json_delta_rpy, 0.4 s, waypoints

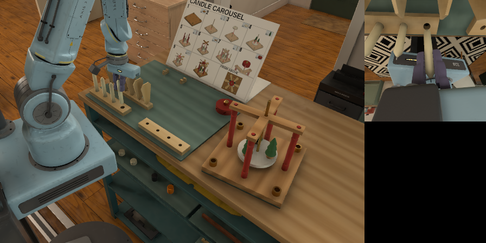R 317 123 112, -16 -8 -98, 44 -90 0, 12. Base. Camera -30 -710 710, 45 61 -65, 81 -59 1

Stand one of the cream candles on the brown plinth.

{"arm": {"position": {"x": 83.2, "y": -121.1, "z": 13.2}, "rotation": {"roll": 0.0, "pitch": -0.2, "yaw": 11.1}, "grip": 0.00}}
